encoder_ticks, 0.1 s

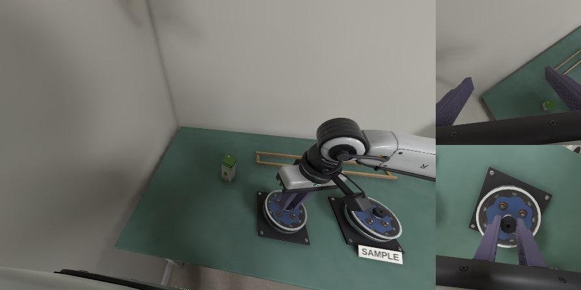R joints 89 46 -93 123 -93 87 -118, 368 -165 89, 0 0 -100, -25 97 0, 26. L joints 151 -16 127 45 -110 -94 137, 587 183 602, 57 -31 -76, -48 -88 0, 128. Torso joints 395. Base. Camera 151 13 517, 71 11 -70, 16 -99 0
3056,2574,992,3443,991,3043,703,26,3764,1870,3490,2556,797,983,3609,128,395,0,0,2048

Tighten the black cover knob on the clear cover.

3049,2574,998,3443,988,3046,1015,16,3764,1869,3490,2560,797,984,3606,128,395,0,0,2048
